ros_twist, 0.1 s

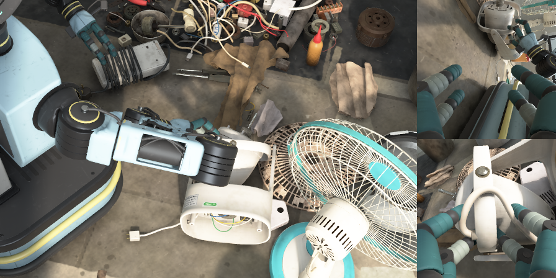R 404 -280 157, 68 -49 -55, -73 -55 -41, 47, tips 19 -28 129, 19 35 131, -19 12 133, -19 -13 131. L 386 110 191, 0 -91 -41, -31 -39 87, 59, tips 18 38 131, 19 -38 131, -19 -38 131, -19 38 131. Camera -311 -932 1629, 41 38 -83, 72 -70 4

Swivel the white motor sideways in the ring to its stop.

right_twist: {linear: {x: 0.000, y: 0.000, z: 0.000}, angular: {x: 0.15, y: -0.12, z: -0.15}}
right_gripper: {position: 0.030}
right_thumb: {thumb_x: 0.000, thumb_y: 0.000, thumb_z: 0.000}
right_index: {index_x: 0.000, index_y: -0.016, index_z: -0.010}
right_middle: {middle_x: 0.000, middle_y: -0.013, middle_z: -0.009}
right_ring: {ring_x: 0.000, ring_y: 0.000, ring_z: 0.000}
left_twist: {linear: {x: 0.000, y: 0.000, z: 0.000}, angular: {x: 0.00, y: 0.00, z: 0.00}}
left_gripper: {position: 0.059}
left_thumb: {thumb_x: 0.000, thumb_y: 0.000, thumb_z: 0.000}
left_index: {index_x: 0.000, index_y: 0.000, index_z: 0.000}
left_middle: {middle_x: 0.000, middle_y: 0.000, middle_z: 0.000}
left_ring: {ring_x: 0.000, ring_y: 0.000, ring_z: 0.000}
